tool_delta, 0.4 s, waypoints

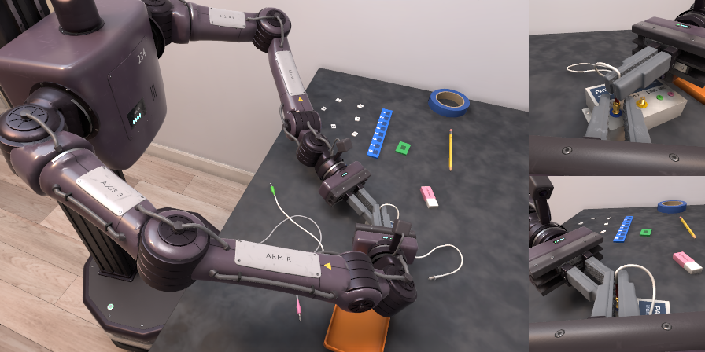R 240 635 488, 17 22 96, 99 0 -17, 3. L 235 660 497, 59 23 -77, -79 0 -61, 15. Camera 706, 0 73 68, 100 0 0

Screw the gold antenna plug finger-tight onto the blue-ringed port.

R501501499500500500498 L500503502571501483500
